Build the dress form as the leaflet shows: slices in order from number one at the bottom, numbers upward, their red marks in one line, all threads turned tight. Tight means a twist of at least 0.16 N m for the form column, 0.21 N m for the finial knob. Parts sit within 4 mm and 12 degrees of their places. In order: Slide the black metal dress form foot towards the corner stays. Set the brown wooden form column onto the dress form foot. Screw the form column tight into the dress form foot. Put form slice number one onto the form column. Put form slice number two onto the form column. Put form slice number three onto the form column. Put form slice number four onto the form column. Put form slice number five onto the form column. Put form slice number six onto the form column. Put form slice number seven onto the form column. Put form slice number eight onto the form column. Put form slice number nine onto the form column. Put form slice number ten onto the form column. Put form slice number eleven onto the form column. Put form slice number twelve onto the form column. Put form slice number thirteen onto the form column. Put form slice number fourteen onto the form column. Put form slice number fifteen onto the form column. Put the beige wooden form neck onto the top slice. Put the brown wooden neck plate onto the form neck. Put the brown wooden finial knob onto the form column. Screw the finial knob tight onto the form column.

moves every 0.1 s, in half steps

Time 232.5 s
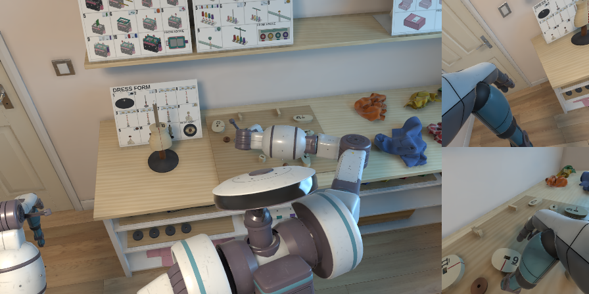C547 R534822570470582549585499553058t522504654i521611655m509554593e634766493 L355763409500600500538500407119t522514652i530370654m506370654e384791310

hold
hold
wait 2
R494518517498502499500t500501500i500498500
R491536533t500504500i500495500
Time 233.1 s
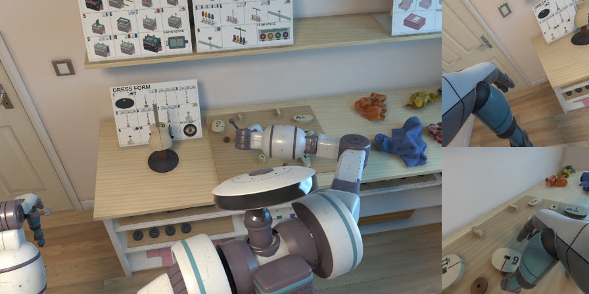C547 R534823571470582549585499553058t522504654i521611655m509554593e633766493 L355763409500600500538500407119t522514652i530370654m506370654e384791311

R490542535500502500500i500495500
R495536528t500504500i500495500
R499524515t500503500i500495500e486506504
R500514506t500503500i500495500
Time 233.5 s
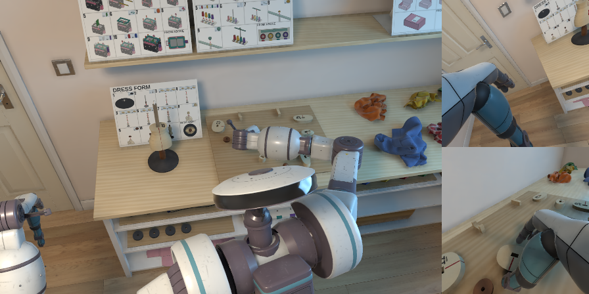C547 R532831577471582549586499552050t522509654i521604655m509554593e629769494 L355763409500600500538500407119t522514652i530370654m506370654e384791311

Rt500503500i500495500
Rt500504500i500495500
Rt500504500i500495500
R500500500t500504500i500495500
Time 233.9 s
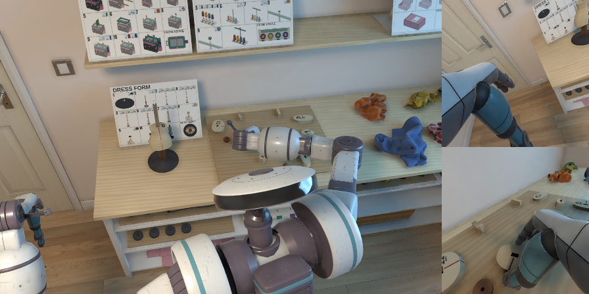C547 R532831577471582549585499552044t522512653i521599655m509554593e629769494 L355763409500600500538500407119t522514652i530370654m506370654e384791310

Rt500504500i500495500
Rt500499500i500499500
Rt500505500i501495500m500500499
Rt500511499i501490499m500500496
Rt501515498i502487498
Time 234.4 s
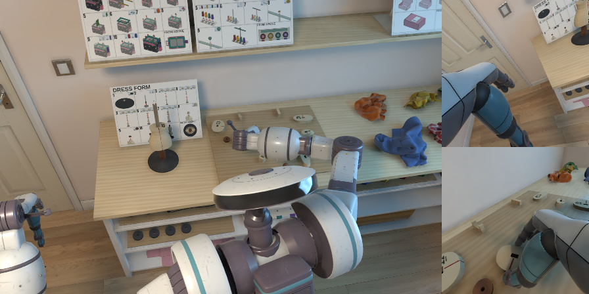C547 R532831577471582549585499552039t522515653i522595655m509554590e629769494 L355763409500600500538500407119t522514652i530370654m506370654e384791310

Rm500500496
Rt501516499i502485498m500500496
Rt501515499m500500496
Rm500500496
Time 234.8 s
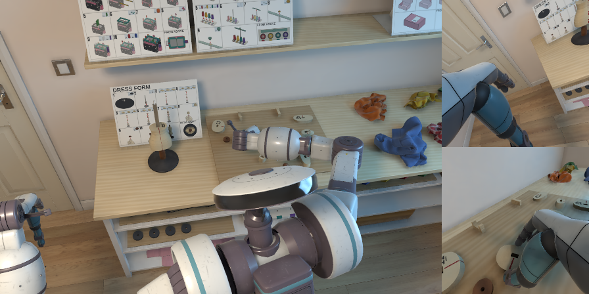C547 R532831577471582549585499552038t522516653i522595655m509554586e629769494 L355763409500600500538500407119t522514652i530370654m506370654e384791310

R500498500m500500496
hold
Rm500500496
hold
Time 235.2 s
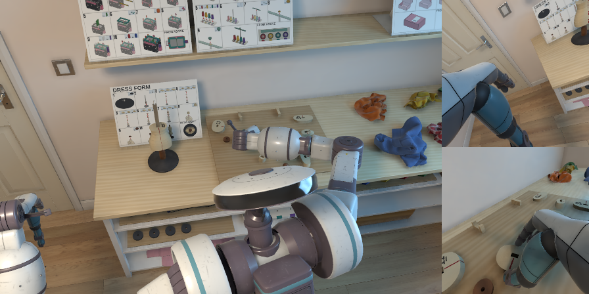C547 R532831577471582549585499552038t522516653i522595655m509554581e629769494 L355763409500600500538500407119t522514652i530370654m506370654e384791310

hold
R500462500m500502498
R496424499500496500500e511466506
R479398493500486500500e513454506
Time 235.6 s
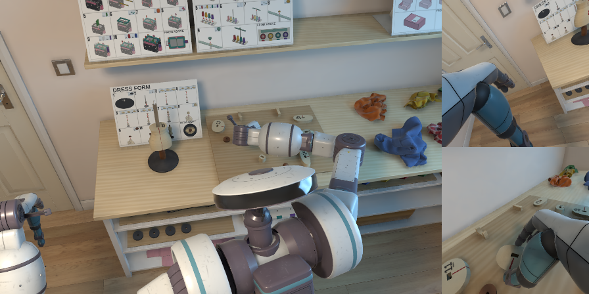C547 R532821577470582549584499554039t522516653i522595655m509556578e630766494 L355763409500600500538500407119t522514652i530370654m506370654e384791311

R457398483498476499500e508456507
R436398478498466499500e504458508
R423406472500460500500e497460509
R415410469500456500500e495464509
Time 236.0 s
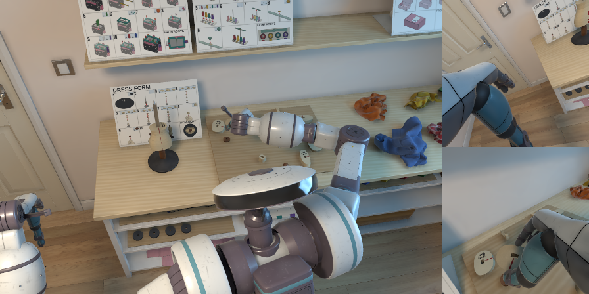C547 R519803572461582541571499570039t522516653i522595655m509556578e631757496 L355763409500600500538500407119t522514652i530370654m506370654e385791310

R413410471500450500500e497462508
R415408471499446502500e496460507
R415406471499446502500e496460507
R413406471499444502500e489462509
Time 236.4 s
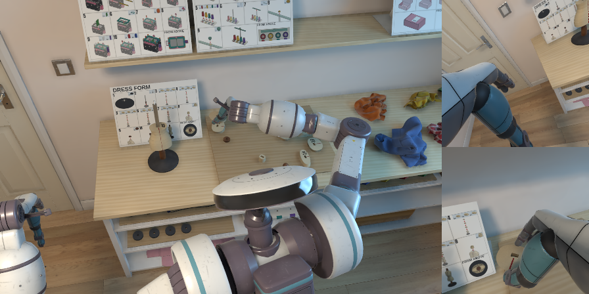C547 R498781564448583522537498593039t522516653i522595655m509556578e629749498 L355763409500600500538500407119t522514652i530370654m506370654e384791310

R412408473499442502500e482462511
R412408473499444502500e475462513
R412406473499446504500e463464515
R410406472499448504500e452464518
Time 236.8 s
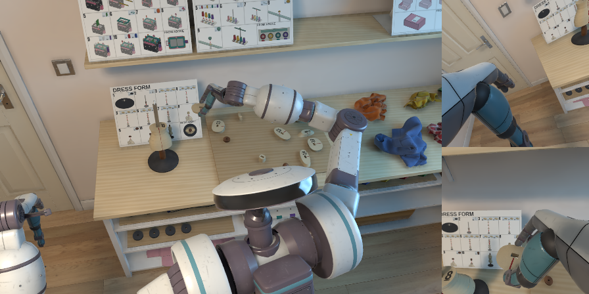C547 R480762557443582500498499600039t522516653i522595655m509556578e623741501 L355763409500600500538500407119t522514652i530370654m506370654e384791310

R408406473499450502500e443464519
R408408473499454502500e432464519
R410410472499460502500e427464517
R422420474499470502500e430470514
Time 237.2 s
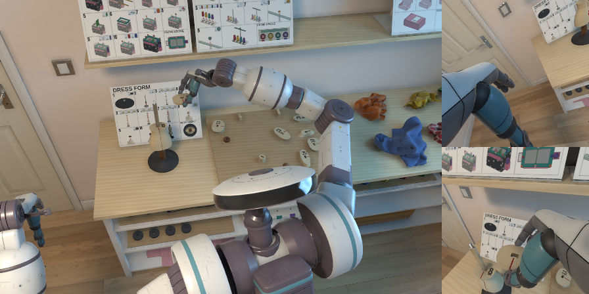C547 R461743550446582482467499594039t522516653i522595655m509556578e609733505 L355763409500600500538500407119t522514652i530370654m506370654e384791311

R436434478499480502500e437474511
R464464488499490502500e465486505
R487486496
hold
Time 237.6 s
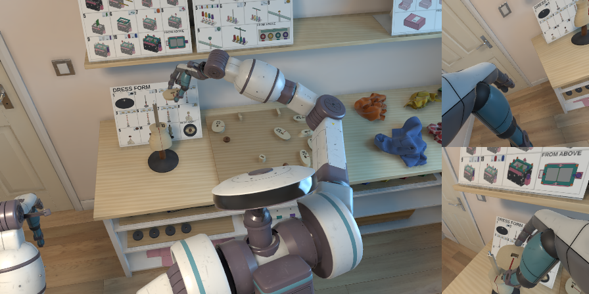C547 R455736548447582478460499592039t522516653i522595655m509556578e601729506 L355763409500600500538500407119t522514652i530370654m506370654e385791310

hold
hold
hold
hold
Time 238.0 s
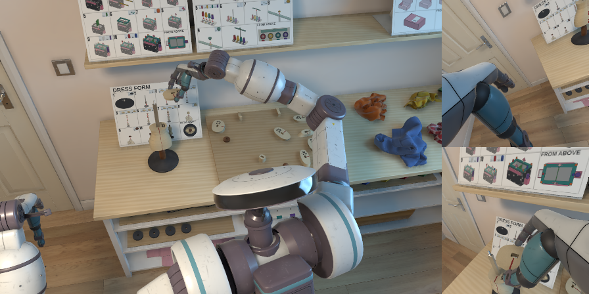C547 R455736548447582478461499592039t522516653i522595655m509556578e601729506 L355763409500600500538500407119t522514652i530370654m506370654e385791310

R499500502
R499500502t502515499i501485498
hold
hold
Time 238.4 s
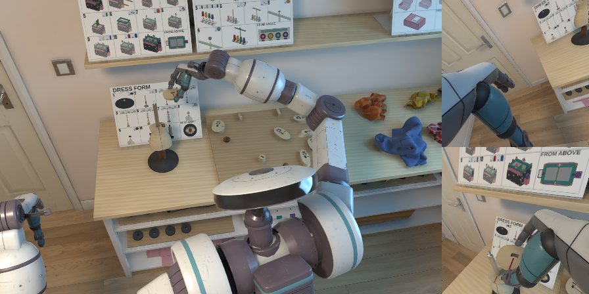C547 R455736548447582478461499592039t522516653i521595655m509556578e601730506 L355763409500600500538500407119t522514652i530370654m506370654e385791310

R472500490
R442500483
R423502478501500503500e441492506
R422502480501500503500
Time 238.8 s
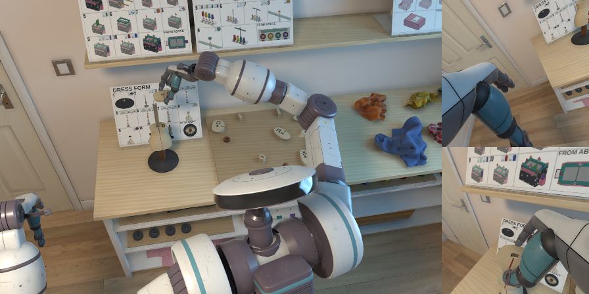C547 R443736545446581478461498592039t522516653i521595655m509556578e593729507 L355763409500600500538500407119t522514652i530370654m506370654e385791310

R439504481
R458508486
R479516493
R492522497
